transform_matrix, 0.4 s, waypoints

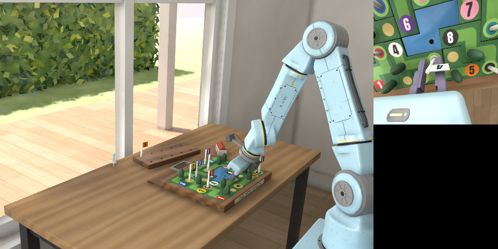R 465 -77 825, 44 -6 -89, 0 -100 6, 18. Base. Camera -131 1047 1407, 56 -77 -31, -80 -60 5
matrix: 0.896 0.000 0.445 0.465 0.027 -0.998 -0.056 -0.077 0.444 0.062 -0.894 0.825; gripper: 0.018
base: 0.000 0.000 0.000

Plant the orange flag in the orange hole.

matrix: 0.899 -0.009 0.438 0.433 0.020 -0.998 -0.061 -0.075 0.438 0.064 -0.897 0.872
